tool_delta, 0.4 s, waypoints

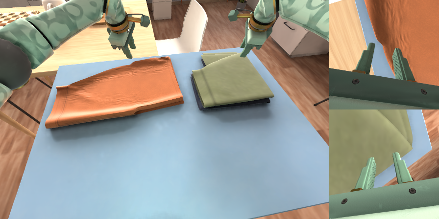R 308 366 539, 9 95 30, 17 -32 93, 32. L -131 368 535, 8 95 30, -23 31 -92, 35. Base. Head 0 55. Camera 473, 0 82 57, 100 0 0

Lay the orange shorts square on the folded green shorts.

R530469490501502511542 L497505500501499482535 B500500500
